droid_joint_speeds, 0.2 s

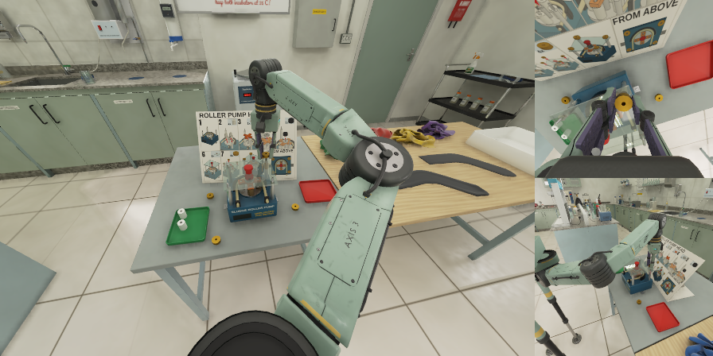R joints 52 108 -77 78 -74 106 -128, 775 -105 970, -1 0 -100, -37 -93 0, 25. Torso joints 572. Base. Camera 240 -15 1311, 75 -13 -65, -18 -98 0

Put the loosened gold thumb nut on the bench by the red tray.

[0.08, 0.13, -0.02, -0.07, 0.12, 0.02, 0.98, 0.84, 0.000, 0.000, 0.000, 0.00]
